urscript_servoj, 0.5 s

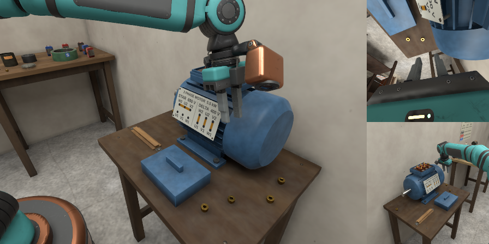R joints 20 10 88 -16 74 69, 730 -301 240, 3 -29 -96, 100 9 0, 32. Base. Camera 415 -633 489, 41 75 -52, 88 -48 -1
servoj([0.3411, 0.1811, 1.5433, -0.2821, 1.2964, 1.2020])
rq_move(181)
set_base([0.000, 0.000, 0.0000])

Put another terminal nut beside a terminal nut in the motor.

servoj([0.4715, 0.0809, 1.8980, -0.0969, 0.6543, 0.1942])
set_base([0.000, 0.000, -0.0001])
